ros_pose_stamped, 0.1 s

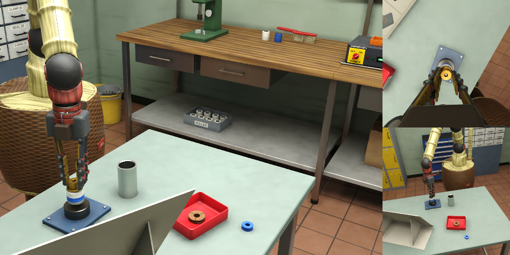R 329 -481 119, 0 0 -100, -100 -8 0, 28. Camera 789 -1364 704, -17 89 -42, 98 19 2
pose: {position: {x: 0.3291, y: -0.4814, z: 0.1189}, orientation: {x: 0.734, y: -0.679, z: -0.001, w: 0.002}}
gripper: {position: 0.0283}

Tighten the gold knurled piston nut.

pose: {position: {x: 0.3290, y: -0.4829, z: 0.1192}, orientation: {x: 0.541, y: -0.841, z: 0.005, w: 0.001}}
gripper: {position: 0.0186}
